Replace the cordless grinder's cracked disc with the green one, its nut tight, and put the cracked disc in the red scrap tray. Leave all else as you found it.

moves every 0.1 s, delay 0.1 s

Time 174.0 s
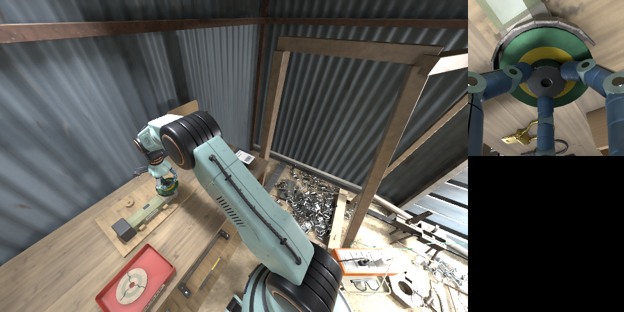C542 R419651369500600500519500598033t500476646i521512646m479512646e478550320

R500500500501552500500
R500500500501553500500
R500499500500553500500
R500500500500554500500
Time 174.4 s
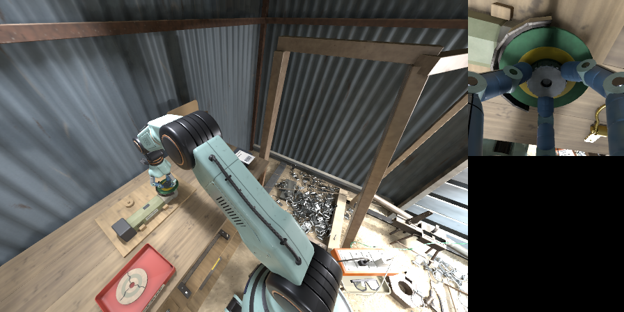C542 R419651369500600500584500555033t500476646i521512646m479512646e478550320

R500500500500553500500
R500499500500553500500
R500500500500550500500
R500500500500530500500
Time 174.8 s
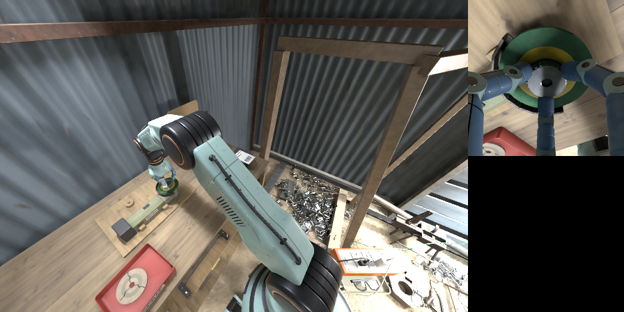C542 R419651369500600500597500476033t500476646i522512646m479512646e478550320

hold
hold
R501499500500500500500
Rt500508497i490495496m510495496
R500500500500499500500t500503499i496498499m504498499
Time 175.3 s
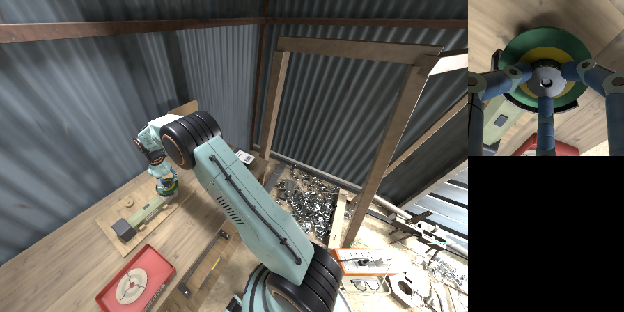C542 R419651369500600500587500452033t500476646i521512646m479512646e478550320

R500499500500497500500t500499500i501501500m499501500
R500499500500492500500t500497500i503502500m497502500
R500500500500484500500t500495500i504502500m496503500
R500500500500469500500t500494500i505502500m495503500
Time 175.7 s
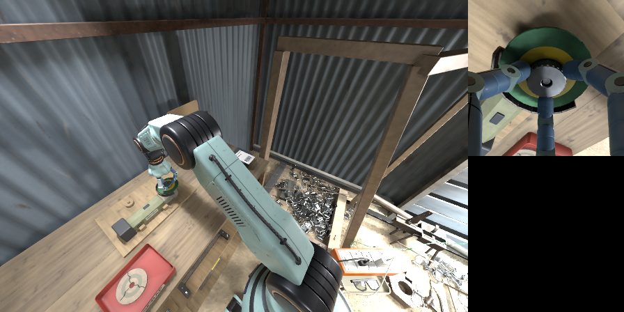C542 R419651369500600500592500460038t500474647i524514647m476513647e478550320

R500500500500455500500t500496500i503502500m497502500
R500500500500449500500
R500500500500447500500
R500500500500447500500
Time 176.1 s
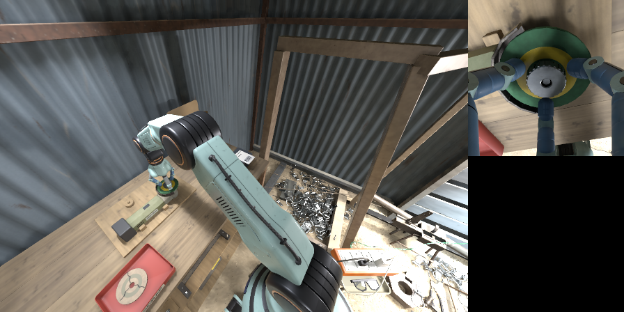C542 R419651369500600500597500526047t500469647i527516647m473516647e478550320

R500500500500447500500
R500500500499447500500
R500500500499447500500
R500500500500447500500
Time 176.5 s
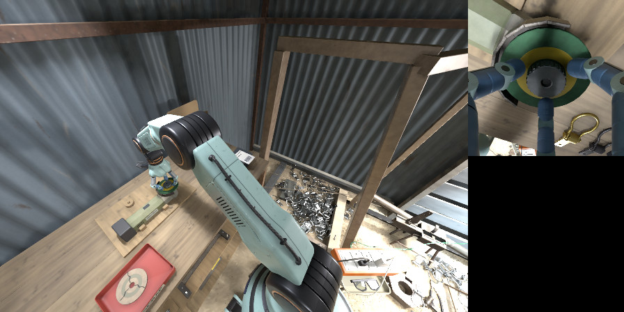C542 R419651369500600500547500588047t500469647i527516647m473516647e478550320

R500500500500448500500
R500500500499448500500
R500500500499447500500
R500500500500448500500
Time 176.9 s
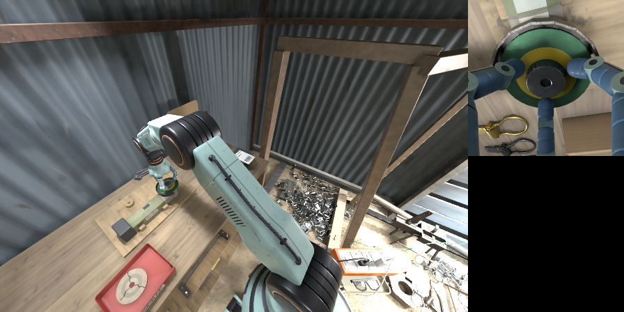C542 R419651369500600500469500595047t500469647i527516647m473516647e478550320

R500500500500447500500
R500500500499447500500
R500500500499447500500
R500500500500447500500
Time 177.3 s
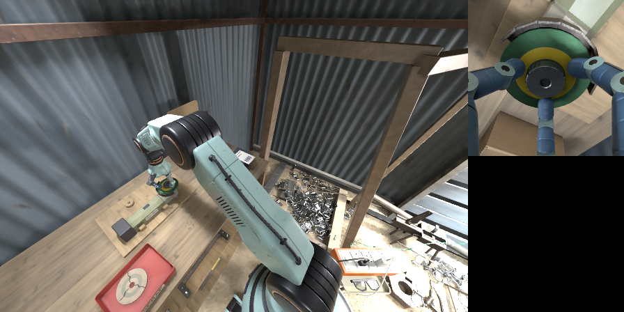C542 R419651369500600500410500544047t500469647i527516647m473516647e478550320

R500500500500447500500
R500500500500447500500
R500500500499451500500
R500500500499469500500
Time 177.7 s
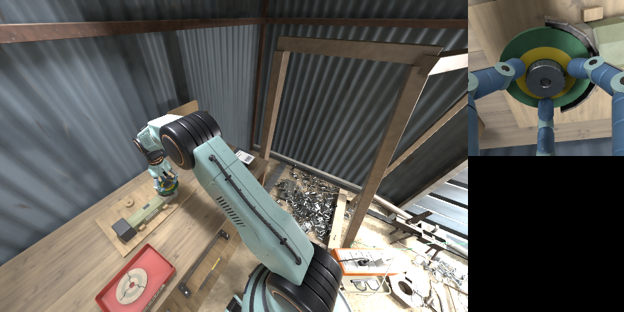C542 R419651369500600500406500466047t500469647i527516647m473516647e478550320

R500500500500489500500
hold
hold
R501501500500501500500t500505500i496497500m505497500
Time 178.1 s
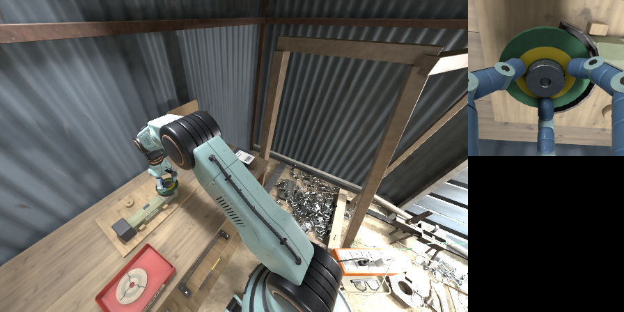C542 R419651369500600500414500449047t500469647i527516647m473516647e478550320

R501501500500502500500
R500501500500502500500t500505500i496497500
R500500500500503500500t500505500i495497500m505497500
R500500500500506500500t500505500i495498500m505497500
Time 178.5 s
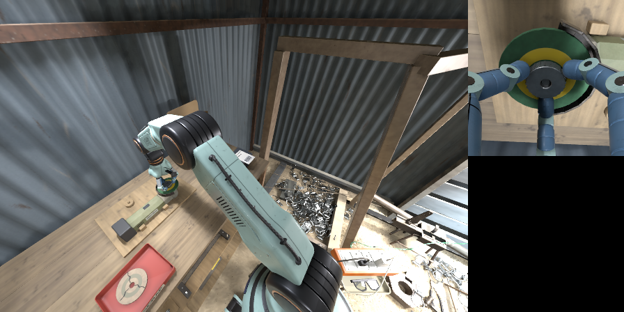C542 R419651369500600500413500452037t500474647i523513647m477513647e478550320

R500500500500511500500t500499500i495497500m500500499
R500501500500520500500t500508497i490495496m510494496
R500501500500529500500t500515493i482490490m519488490
R500501501500537500500t500516493i481491490
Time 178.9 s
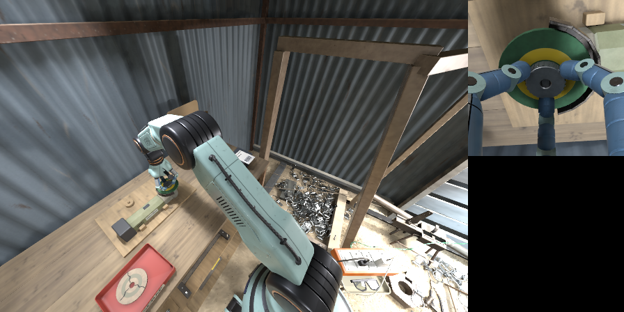C542 R419651369500600500404500474033t500475647i521511647m479513647e478550320

R500500501500542500500
R500500500500545500500m517488491
R500500500501545500500t500517493i479490489m520486489
R500500500500545499500t500519492i477488487m522484487
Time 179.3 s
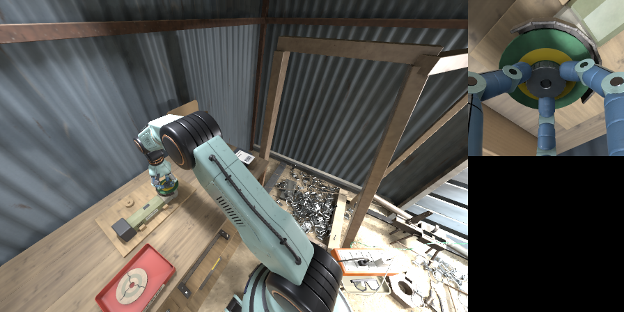C542 R419651369500600500407500537032t500476646i521511646m479513646e478550320

R501500500500544500500t500520490i475487485m524483485
R501500500500545500500t500518492i477488487m522485487
R501500500500545500500t500516493i480490489m520486489
R500500500500546500500t500518492i477489487m522484487
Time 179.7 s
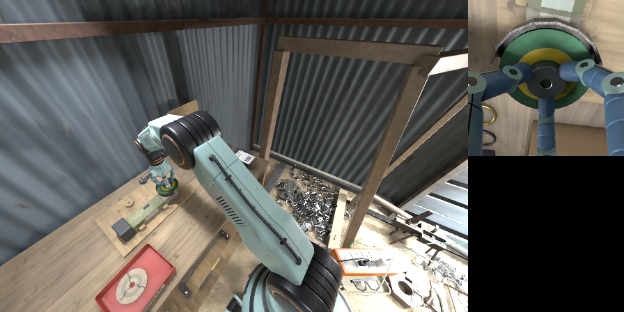C542 R419651369500600500452500588032t500476646i521511646m479513646e478550320

R500500500500544500500t500520490i475487485m524483485
R500500500500537500500t500518492i478489488m521484488
R501500500500529500500t500514494i482492491m517487491
R501500500500520500500
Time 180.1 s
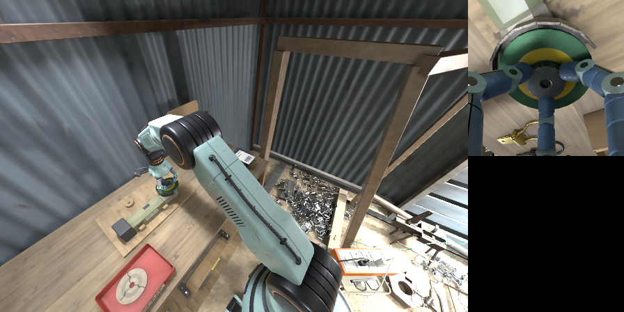C542 R419651369500600500510500599032t500476646i521511646m479513646e478550320

R500500500500515500500t500515494i480492490m517485490
R500500500500513500500t500517492i476491488m519483488
R500500500500512500500t500519491i473490486m521481486
R500500500500509500500t500520490i473489485m522481485
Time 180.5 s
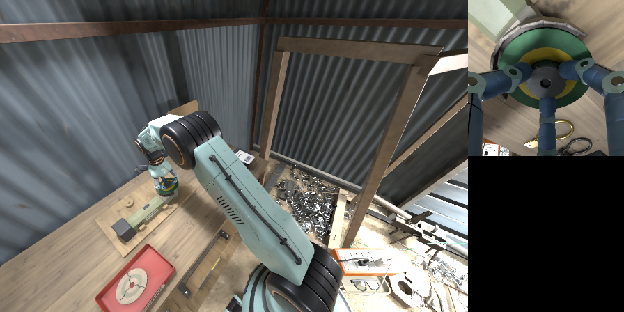C542 R419651369500600500532500595032t500476646i522510646m480513646e478550320

R500500500500506500500i473490485
R500500500500504500500m522480485
R500500500500504500500
R500500500500504500500
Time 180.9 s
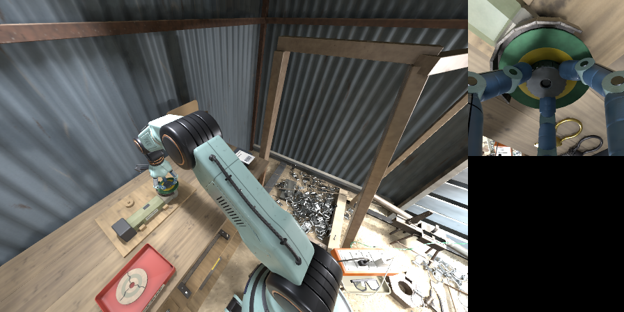C542 R419651369500600500540500592032t500476646i522510646m480514646e478550320

R500500500500505500500
R500500500500505500500
R500500500500505500500t500520491i473491486m521479486
R500500500500504500500
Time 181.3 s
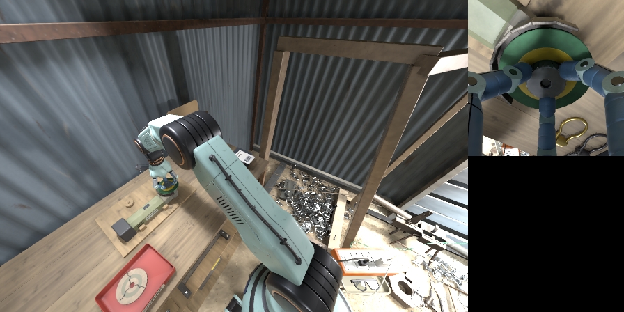C542 R419651369500600500545500589032t500476646i521511646m480513646e478550320

R500500500500504500500
R500500500500505500500
R500500500500506500500
R500500500500508500500
